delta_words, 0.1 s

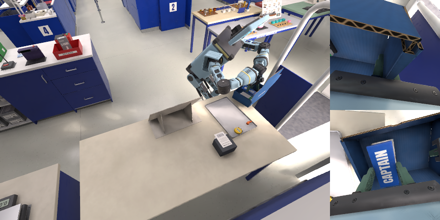R 708 950 1017, -1 100 0, 79 1 61, 54. L 855 1034 1106, 26 90 -35, 80 0 60, 9. Base. Camera 1065, -4 76 65, 100 5 0

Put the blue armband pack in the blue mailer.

R down 21 tipaway 0 close 4 L right 0 tipaway 0 close 3
